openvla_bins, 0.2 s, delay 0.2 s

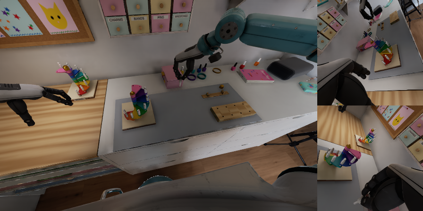R 100 -128 473, 1 62 78, -85 -41 34, 1, tips 16 37 124, 24 53 125, 6 54 125. L -371 22 371, 0 62 79, -68 58 -45, 96, tips 15 12 123, 21 -106 124, 4 -106 125. Base. Head -12 52. Camera 537, 0 -62 -79

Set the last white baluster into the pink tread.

90 125 130 127 108 102 0 128 128 128 128 128 128 128 128 128 128 128 128 128 128 128 255 128 128 128 128 128 128 128 128 128 128 128 128 128 128
